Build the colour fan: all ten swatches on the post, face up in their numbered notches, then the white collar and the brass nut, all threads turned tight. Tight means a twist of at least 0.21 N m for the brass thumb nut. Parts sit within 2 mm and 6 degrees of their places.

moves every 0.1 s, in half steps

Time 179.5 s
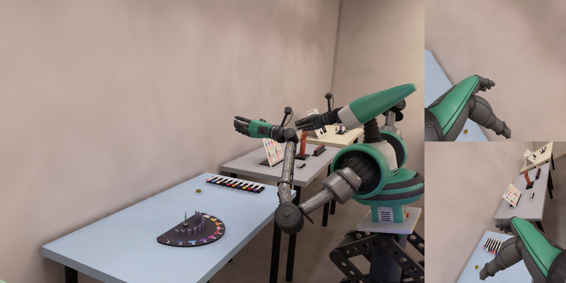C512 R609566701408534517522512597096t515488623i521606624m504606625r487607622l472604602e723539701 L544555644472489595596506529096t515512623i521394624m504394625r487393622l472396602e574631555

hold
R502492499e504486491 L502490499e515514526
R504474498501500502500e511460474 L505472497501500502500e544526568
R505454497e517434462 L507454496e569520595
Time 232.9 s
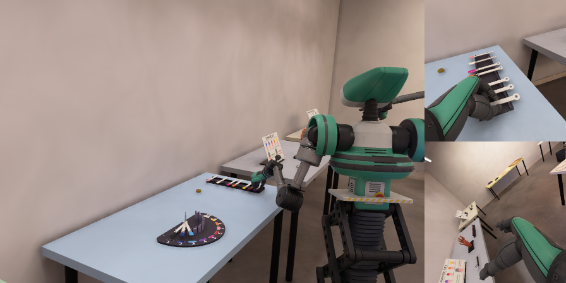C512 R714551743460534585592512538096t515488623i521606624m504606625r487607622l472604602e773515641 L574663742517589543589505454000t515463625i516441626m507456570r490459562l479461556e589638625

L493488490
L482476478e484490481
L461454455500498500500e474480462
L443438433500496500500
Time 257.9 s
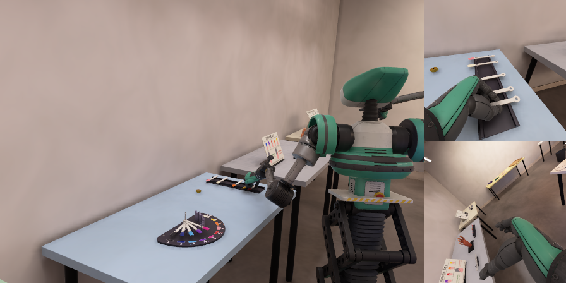C512 R714551743460534585592512538096t515488623i521606624m504606625r487607622l472604602e773515641 L566664746522582553589505455001t515465625i516443627m507456573r490460565l479461559e578632623

Li501504498r500500497l500500497
Lm500500497
hold
Lt501496499r500499499l500500499
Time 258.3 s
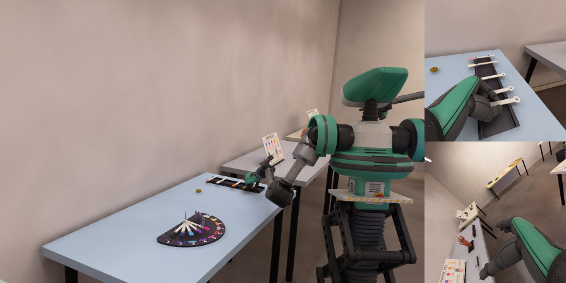C512 R714551743460534585592512538096t515488623i521606624m504606625r487607622l472604602e773515641 L566664746522582553589505455000t515465624i516443626m507456570r490460563l479461557e578632623

hold
L499498498500498500500
L495490489500492500500
L486478478500486500500
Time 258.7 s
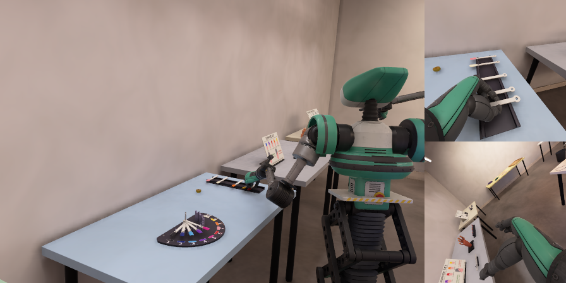C512 R714551743460534585592512538096t515488623i521606624m504606625r487607622l472604602e773515641 L566662744520582554591505458000t515465624i516443626m507456570r490459562l478461556e578632623

L470456455498470501500
L455438433498454501500
L439428412498440501500e536510473
L431430396498434501500e533508476
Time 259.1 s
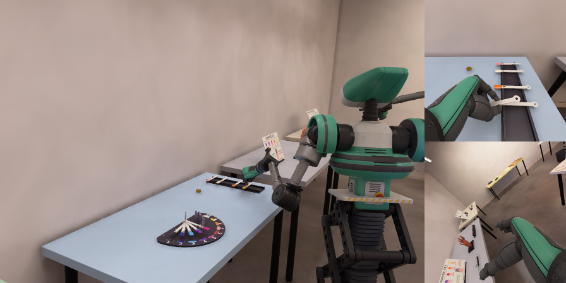C512 R714551743460534585592512538096t515488623i521606624m504606625r487607622l472604602e773515641 L555650730501582557599505490000t515465624i516443626m507456570r490459562l478461556e584634618

L426448387498430501500e534508478
L426470385498432501500e536510482
L427486384498434501500e536508482
L428494382498438501500e531504482
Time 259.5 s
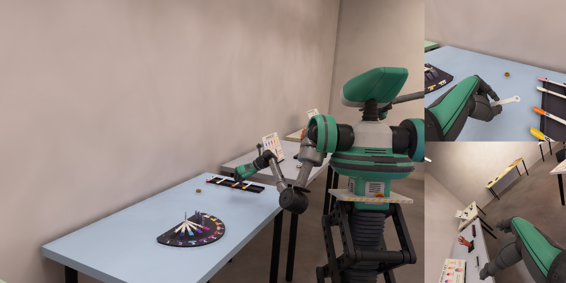C512 R714551743460534585592512538096t515488623i521606624m504606625r487607622l472604602e773515641 L539644706476583551593505536000t515465624i516443626m507456570r490459562l478461556e591636613

L430498381498442501500e528502481
L432498380497444499500e525500483
L434500379497448499500e503486471
L434500379497452499500e492480463
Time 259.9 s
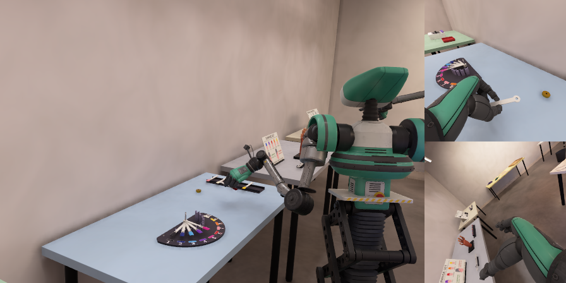C512 R714551743460534585592512538096t515488623i521606624m504606625r487607622l472604602e773515641 L524644682460583538574505567000t515465624i516443626m507456570r490459562l478461556e595635608

L435500378498456501500e501484466
L439498376500460500500e514492475
L441498375498462501500e518492477
L443498376497466499500e513492478
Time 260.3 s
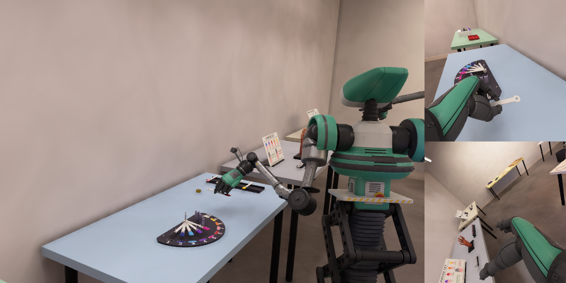C512 R714551743460534585592512538096t515488623i521606624m504606625r487607622l472604602e773515641 L511644656451583525553505585000t515465624i516443626m507456570r490459562l478461556e597632601

L445498375497470499500e512488476
L448500372500474500500e513488473
L450498371500478500500t502496499m500500499r499500499e514484470
L452500372500482500500e510484472
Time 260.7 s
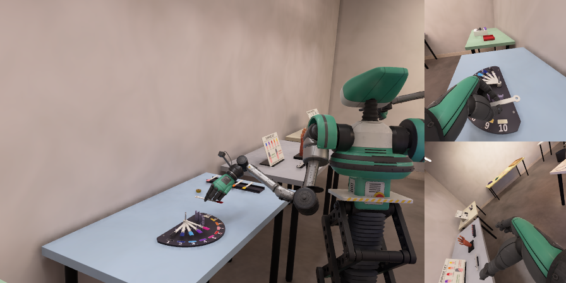C512 R714551743460534585592512538096t515488623i521606624m504606625r487607622l472604602e773515641 L500644630448584516537505593001t516465625i516443626m507456570r490459562l478461556e600630596

L456502379500486500500e511484474
L463508389498490501500e511484477
L471512414498492501500e510486479
L482514438
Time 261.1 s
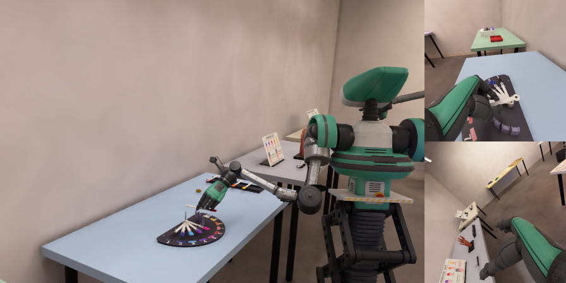C512 R714551743460534585592512538096t515488623i521606624m504606625r487607622l472604602e773514641 L493647609448584513531505595001t516465625i516443626m507456569r490459561l478461556e601626591

L490512467
L495508487
hold
hold
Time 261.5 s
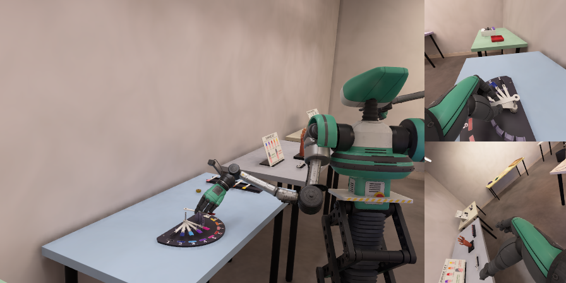C512 R714551743460534585592512538096t515488623i521606624m504606625r487607622l472604602e773514641 L492648606447584512531505595001t516465625i516443626m507456569r490459561l478461556e602626590

L501500502
hold
L500500500
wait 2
L503506501t499496499i500505498
L503510501500502500500
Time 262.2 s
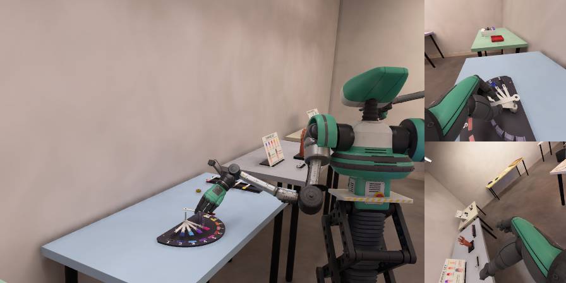C512 R714551743460534585592512538096t515488623i521606624m504606625r487607622l472604602e773514641 L492648606447584512531505595001t516465625i516443626m507456569r490459561l478461556e602626591

L503512501
L502510499
L499510498
L496510497
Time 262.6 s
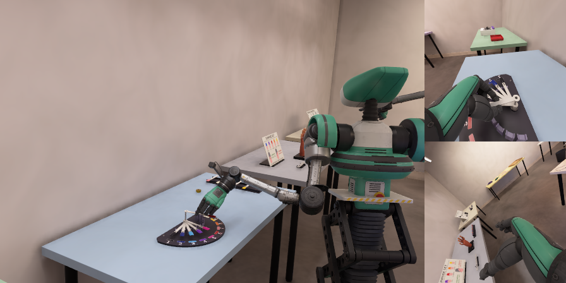C512 R714551743460534585592512538096t515488623i521606624m504606625r487607622l472604602e773514641 L493651606448584513532505595001t515465625i516443626m507456569r490459561l478461556e603626591

L496510497
L499510498
hold
hold
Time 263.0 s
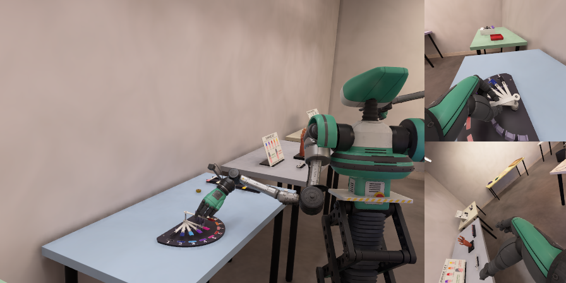C512 R714551743460534585592512538096t515488623i521606624m504606625r487607622l472604602e773514641 L492653606447584513532505595001t515465625i516443626m507456569r490459561l478461556e603627591

L500500500
hold
hold
L501500502
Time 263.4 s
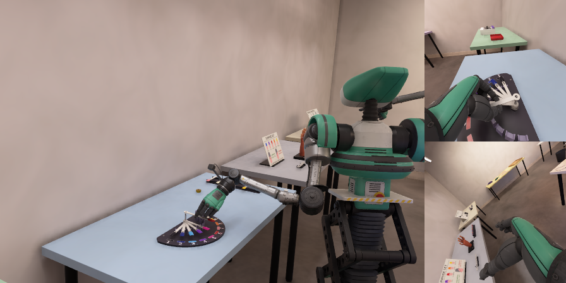C512 R714551743460534585592512538096t515488623i521606624m504606625r487607622l472604602e773514641 L492653606448584513532505595001t515465625i516443626m507456569r490459561l478461556e604627591

hold
hold
hold
L499498498
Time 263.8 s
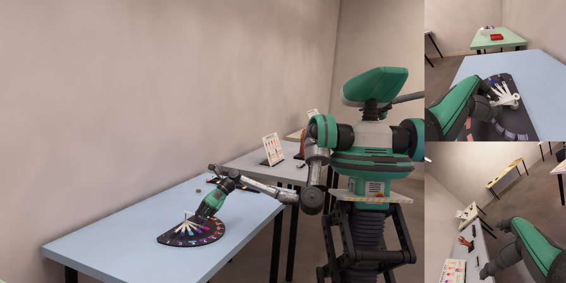C512 R714551743460534585592512538096t515488623i521606624m504606625r487607622l472604602e773514641 L492653606447584513532505595001t515465625i516443626m507456569r490459561l478461556e604627591

L499496498
hold
L498500501
hold
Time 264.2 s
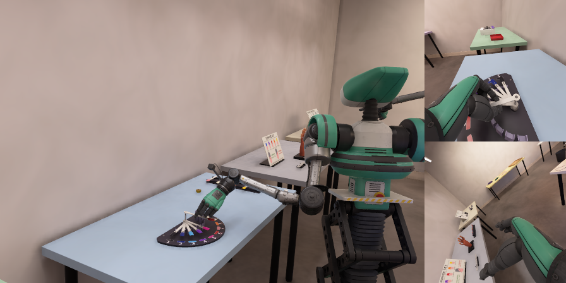C512 R714551743460534585592512538096t515488623i521606624m504606625r487607622l472604602e773514641 L492653606448584513532505595001t515465625i516443626m507456569r490459561l478461556e603627591

L500502500
hold
hold
hold
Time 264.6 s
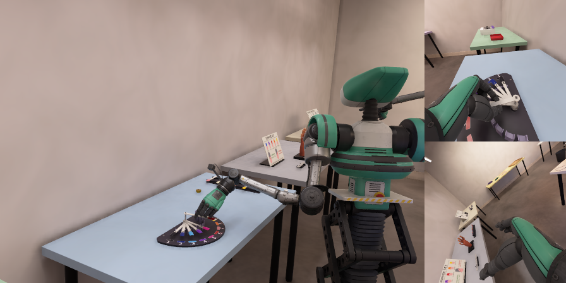C512 R714551743460534585592512538096t515488623i521606624m504606625r487607622l472604602e773514641 L492653606447584513532505595001t515465625i516443626m507456569r490459561l478461556e603627591

hold
hold
L500508500494498501500
L501518502490498503500
L502522504490498503500
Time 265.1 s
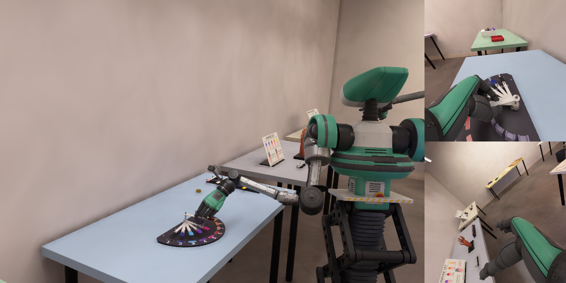C512 R714551743460534585592512538096t515488623i521606624m504606625r487607622l472604602e773514641 L492655606447584509531509595001t515465625i516443626m507456569r490459561l478461556e603627592

L504520503492498502500
L503516501e500500500
L502512499498498501500t501496499i501503499e499498498
Lt500499500i500501500
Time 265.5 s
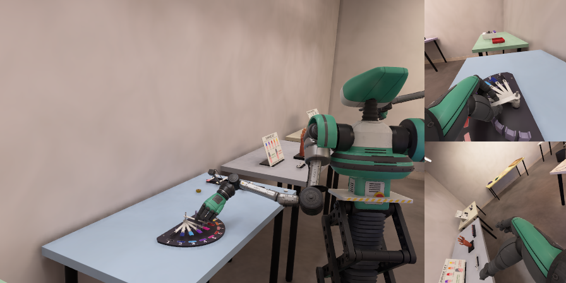C512 R714551743460534585592512538096t515488623i521606624m504606625r487607622l472604602e773514641 L492658606446584506530513595001t516465625i516443626m507456569r490459561l478461556e604628592

Lt499501500i500499500
Lt499502500
Lt499502500i499498500
Lt500503500i500498500
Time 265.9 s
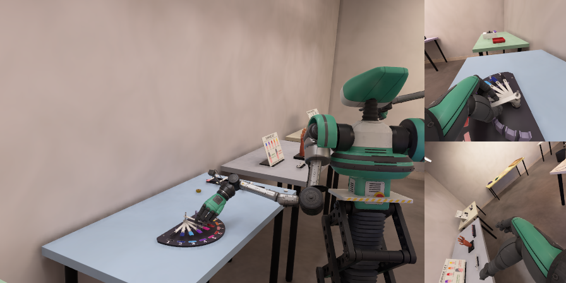C512 R714551743460534585592512538096t515488623i521606624m504606625r487607622l472604602e773514641 L493658606446584506529513595003t515467625i516441626m507456569r490459561l478461556e604628592

Lt500503500i500496500
Lt500502500m500500502r500500502l500500501
Ll500500502
Lt500499500m500501503
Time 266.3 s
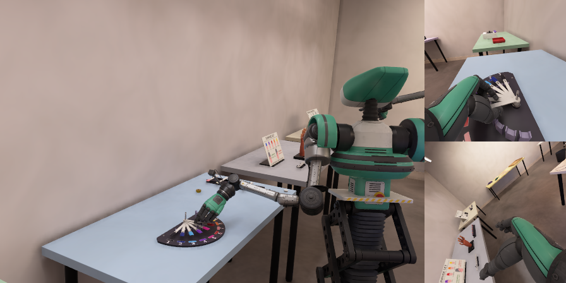C512 R714551743460534585592512538096t515488623i521606624m504606625r487607622l472604602e773514641 L493658606446584506529513595008t515470625i516438626m507456571r490459563l478461557e604628592

Lm500500502r500500502l501500502
Lm500500502
Lm500499502r500500502
Ll500500501
Lr500501501
L500498500
L500490500
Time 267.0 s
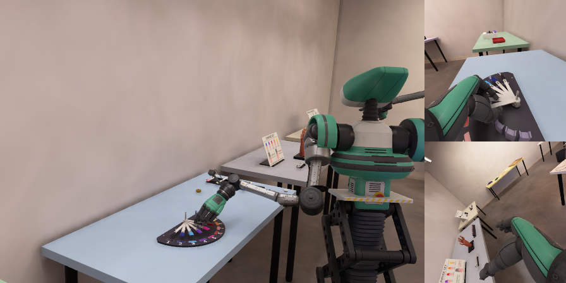C512 R714551743460534585592512538096t515488623i521606624m504606625r487607622l472604602e773514641 L493658606446584506529513595007t515469625i516437626m507456574r490460566l478461560e604628592

L499478503
L501460515500504500500
L502446530500510500500
L505442558500518500500e487492493
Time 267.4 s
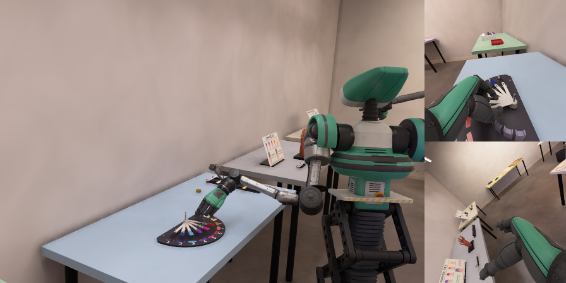C512 R714551743460534585592512538096t515488623i521606624m504606625r487607622l472604602e773514641 L493651609446584507532513594007t515469625i516437626m507456574r490460566l478461560e603627592

L508452586502526499500e484494495
L510470612502532499500e481500503
L512488624502538499500e480504510
L512498633503540501500e479504515
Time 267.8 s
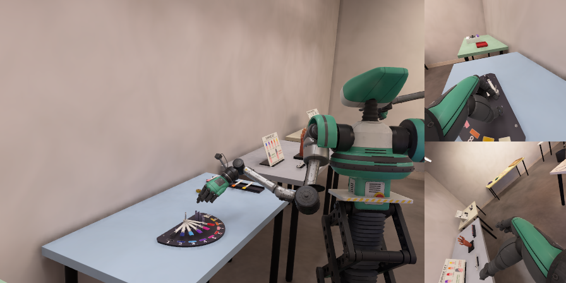C512 R714551743460534585592512538096t515488623i521606624m504606625r487607622l472604602e773515641 L495644630449584519551512585007t515469625i516437626m507456574r490460566l478461560e599627592

L510502634503540501500e473504518
L510500634502540499500e466504522
L510500634502542499500e461504525
L513500635502542499500e458502528
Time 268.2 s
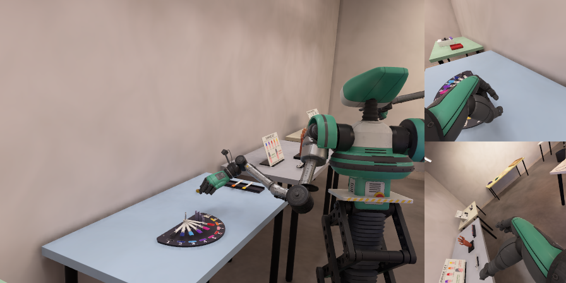C512 R714551743460534585592512538096t515488623i521606624m504606625r487607622l472604602e773515641 L498644658457584534573511567007t515469625i516437626m507456574r490460566l478461560e592628597

L511500636504540498500e454502533
L510500634504540498500e450500539
L510500634504540498500e448498543
L510500634502540499500e446494548
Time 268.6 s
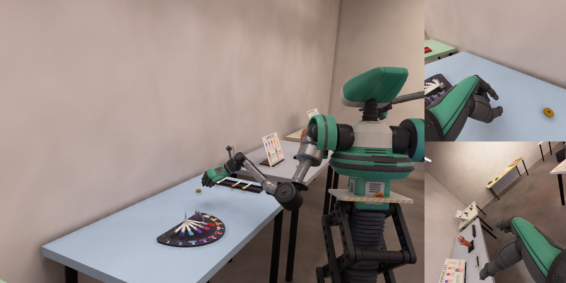C512 R714551743460534585592512538096t515488623i521606624m504606625r487607622l472604602e773515641 L500644686469583546589509544007t515469625i516437626m507456574r490460566l478461560e582628605

L508500635502540499500e444490553
L508498635502540499500e444486558
L508498635504540498500e444484562
L508498635504540498500e445480569
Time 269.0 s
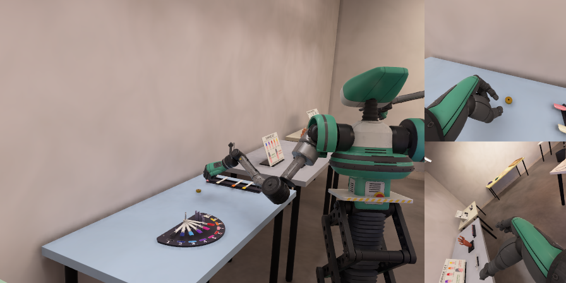C512 R714551743460534585592512538096t515488623i521606624m504606625r487607622l472604602e773515641 L503644715484583553598508517007t515469625i516437626m507456574r490460566l478461560e570625617

L507500636503540496500e448474574
L508502638503540496500e452470581
L507506636502540499500e457466587
L507518636502540499500
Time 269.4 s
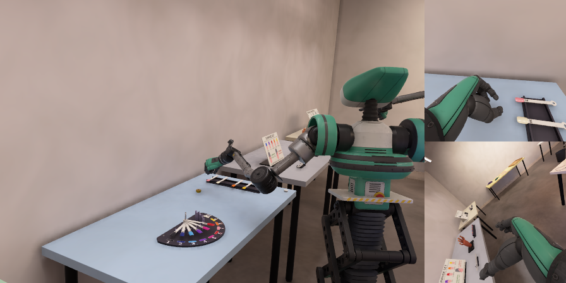C512 R714551743460534585592512538096t515488623i521606624m504606625r487607622l472604602e773515641 L506646743501583556599506489007t515469625i516437626m507456574r490460566l478461560e560619634

L505526632504540498500
L503536624503536496500
L502540614501532497500
L502540591502526499500
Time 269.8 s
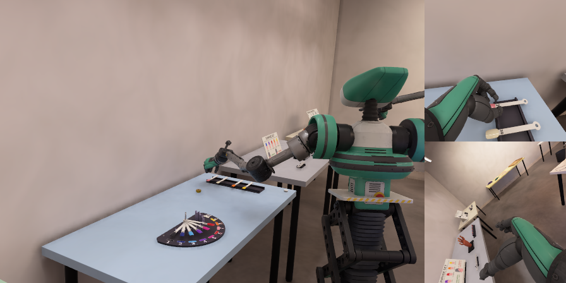C512 R714551743460534585592512538096t515488623i521606624m504606625r487607622l472604602e773515641 L508652769517582554593505463007t515469625i516437626m507456574r490460566l478461560e559613656

L503536563503518501500
L502526535503510501500
L503516514
hold
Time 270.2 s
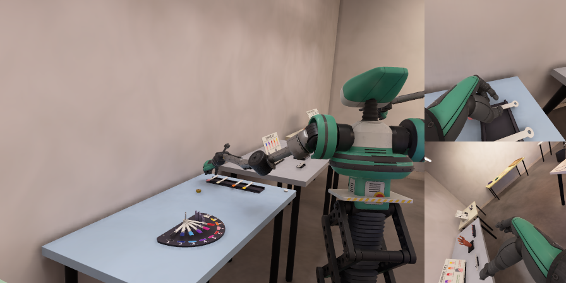C512 R714551743460534585592512538096t515488623i521606624m504606625r487607622l472604602e773515641 L509658778522582553589505454007t515469625i516437626m507456574r490460566l478461560e562611668

L500504500
L500502500
hold
hold
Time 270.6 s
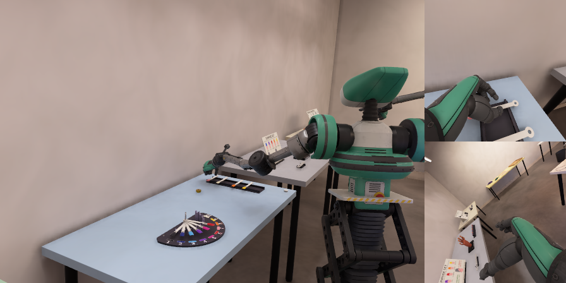C512 R714551743460534585592512538096t515488623i521606624m504606625r487607622l472604602e773515641 L509658778522582553589505455007t515469625i516437626m507456574r490460566l478461560e563611668

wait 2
L503510501
L504520503499502498500
L504524503
L501522502
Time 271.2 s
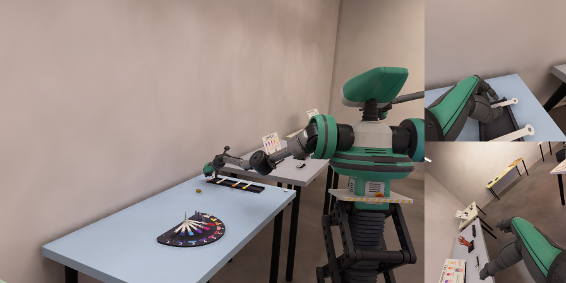C512 R714551743460534585592512538096t515488623i521606624m504606625r487607622l472604602e773515641 L510661779523582553589504454007t515469625i516437626m507456574r490460566l478461560e564611670

L500518500
L500512500
L500506500
hold
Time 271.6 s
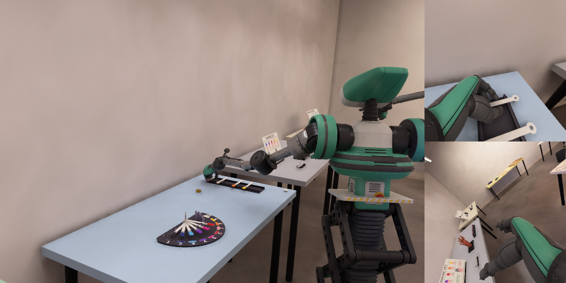C512 R714551743460534585592512538096t515488623i521606624m504606625r487607622l472604602e773515641 L510664779523582552588505454007t515469625i516437626m507456574r490460566l478461560e565611671

hold
Lt500496500i500504500
Lt500493500i500506500
Li501507500
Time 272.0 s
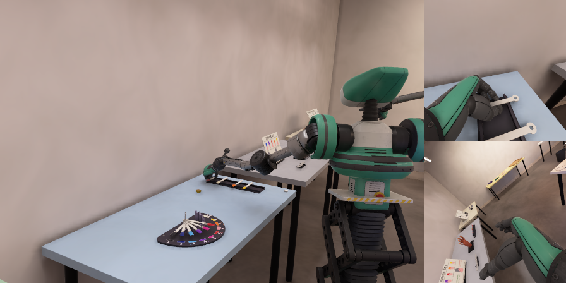C512 R714551743460534585592512538096t515488623i521606624m504606625r487607622l472604602e773515641 L510664779523582553588505454001t515465625i516441626m507456574r490460566l478461560e565611671

Lt500494499i501507499
Lt500495498i501505498l501500499
Lm500500498r500499498l501500498
Lm500500497r500500497l501500497
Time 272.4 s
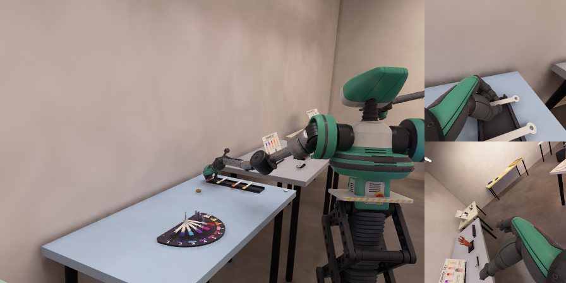C512 R714551743460534585592512538096t515488623i521606624m504606625r487607622l472604602e773515641 L510664779523582553588505454000t515464625i516442626m507456573r490460565l479461558e565611671

Lm500500497r500500497
Lm500500497r500499498
hold
hold
L499488489500496500500
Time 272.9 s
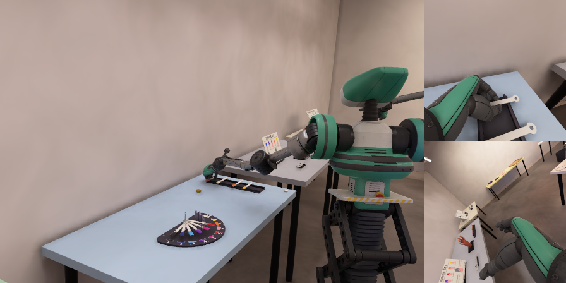C512 R714551743460534585592512538096t515488623i521606624m504606625r487607622l472604602e773515641 L510664779523582553589504454000t515464625i516442626m507456570r490459562l479461557e565611671

L500476473500492500500
L499456445500482500500
L497438420500474500500
L498426395500464500500
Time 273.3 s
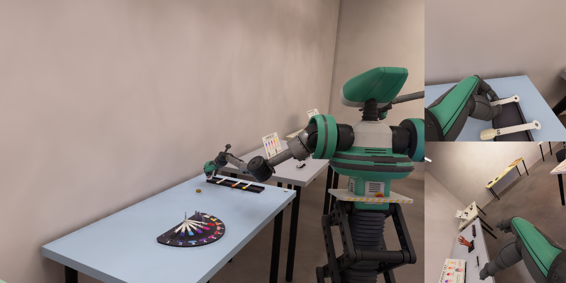C512 R714551743460534585592512538096t515488623i521606624m504606625r487607622l472604602e773515641 L508655766515582556595505468000t515464625i516442626m507456570r490459562l479461557e560614656

L497428380500458500500
L496444369498456501500
L494464366497454499500
L491484363499452498500
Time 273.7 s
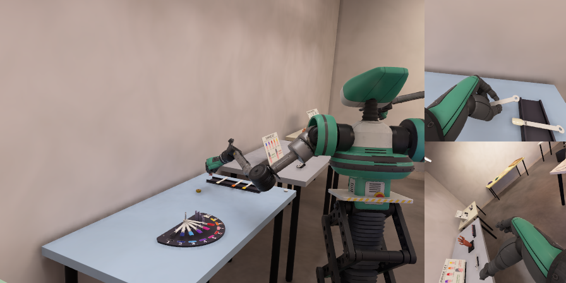C512 R714551743460534585592512538096t515488623i521606624m504606625r487607622l472604602e773515641 L506644739496582557600505500000t515464625i516442626m507456570r490459562l479461557e560618633

L489496364499452498500t501495499r500500499l500499499
L491504363497452499500e546530432
L491504363497452499500e546522436
L491504363497452499500e547520442
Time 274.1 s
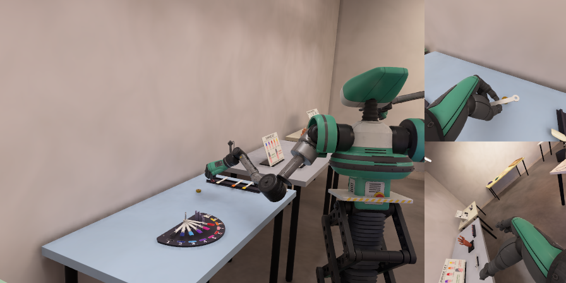C512 R714551743460534585592512538096t515488623i521606624m504606625r487607622l472604602e773515641 L503644711477582553594505533000t515464625i516442626m507456570r490459561l479460556e569624618

L489502364497452499500e548518449
L489504364499450498500e548516453
L489504364499450498500e546512458
L489504364499452498500e546508463
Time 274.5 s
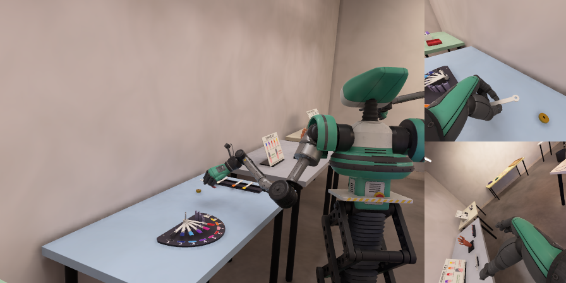C512 R714551743460534585592512538096t515488623i521606624m504606625r487607622l472604602e773515641 L500644684461582542578505562000t515464625i516442626m507456570r490459561l479460556e578627608

L489504364497452499500e542508467
L489504364497450499500e538506474
L489504364499450498500e536506477
L488502367499452498500e531502482
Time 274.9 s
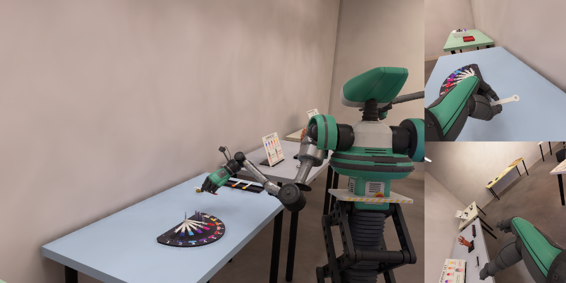C512 R714551743460534585592512538096t515488623i521606624m504606625r487607622l472604602e773515641 L497643656450582527553505585000t515464625i516442626m507456570r490459561l479460556e587628602

L487504365499452498500e526502485
L487504365499450498500e519502488
L488506367499450498500e513500491
L488508376499454498500e509500495
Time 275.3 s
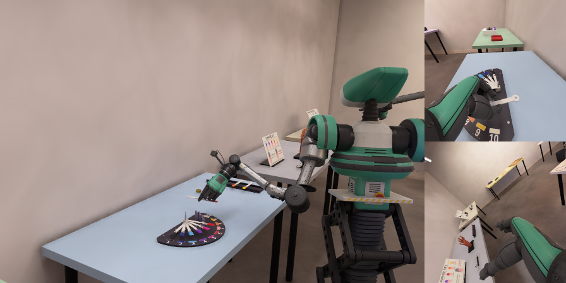C512 R714551743460534585592512538096t515488623i521606624m504606625r487607622l472604602e773515641 L494644628444583509522505598000t515464625i516442626m507456570r490459561l479460556e591628599

L489512387499458498500t502495499e505500497
L491516412499468498500e502500499
L495516437499476498500
L496512466
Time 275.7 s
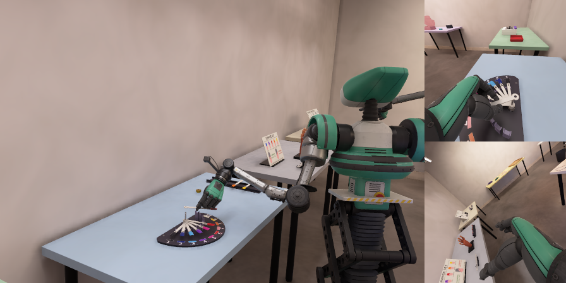C512 R714551743460534585592512538096t515488623i521606624m504606625r487607622l472604602e773515641 L493647611445583497501504600000t516464625i516442626m507456570r490459561l479460556e592628598

L497508486498494501500
L499504498
hold
hold
L502500499
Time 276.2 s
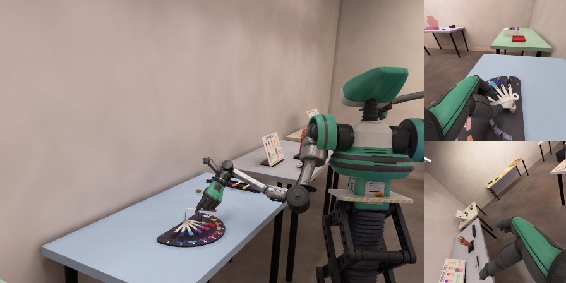C512 R714551743460534585592512538096t515488623i521606624m504606625r487607622l472604602e773515641 L492648610444583495500505600000t516464625i516442626m507456570r490459561l479460556e592629599

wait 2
L500500500
hold
Lt499495498
hold
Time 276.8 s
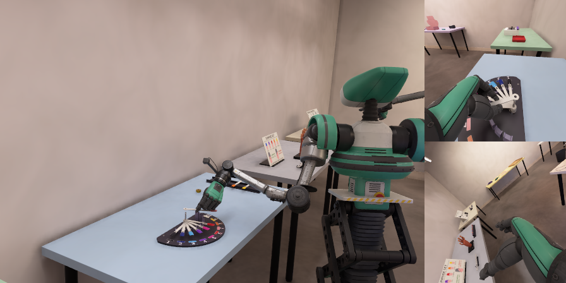C512 R714551743460534585592512538096t515488623i521606624m504606625r487607622l472604602e773515641 L493648610444583495500505600000t516464625i516442626m507456570r490459561l479460556e592629598

L500500500502502499500
L502506499503506496500
L504510498504512495500
L502510499505510497500
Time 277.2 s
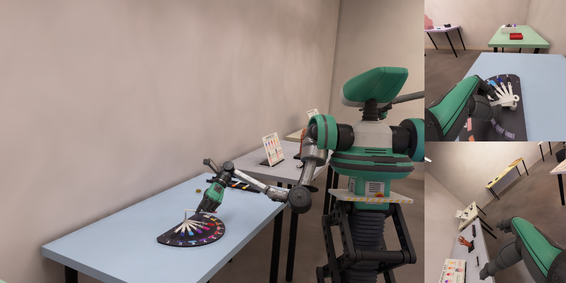C512 R714551743460534585592512538096t515488623i521606624m504606625r487607622l472604602e773515641 L493650610446584500505503600000t515464624i516442626m507456570r490459561l479460556e594629598

L500508500504506498500
L500510500
L499512498
L499512498t501496499
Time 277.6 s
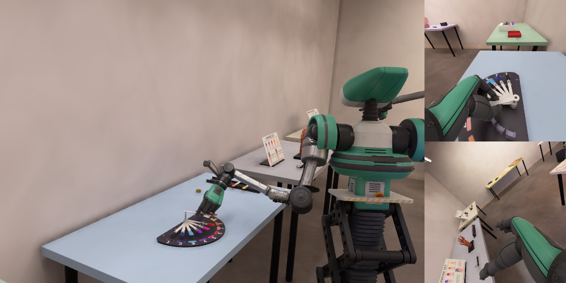C512 R714551743460534585592512538096t515488623i521606624m504606625r487607622l472604602e773515641 L493652610447584502507502600000t515464624i516442626m507456570r490459561l479460556e595629597

L499510498
hold
L500502500
hold
